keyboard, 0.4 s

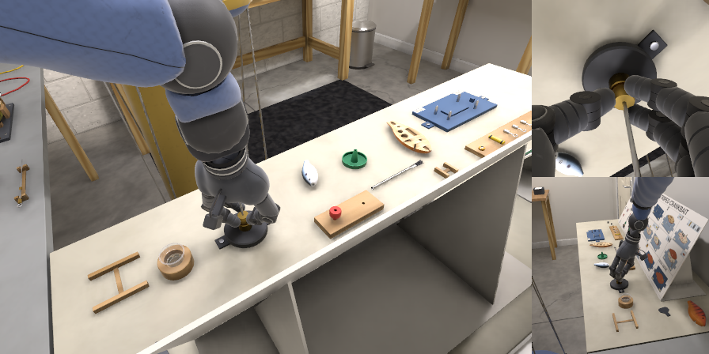R -82 432 387, -2 95 31, -93 -13 34, 8, tips 0 -16 176, 15 13 177, -15 16 178. Base. Camera 484, -6 66 75, 100 10 0

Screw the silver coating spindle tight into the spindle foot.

> a4 e45 x8
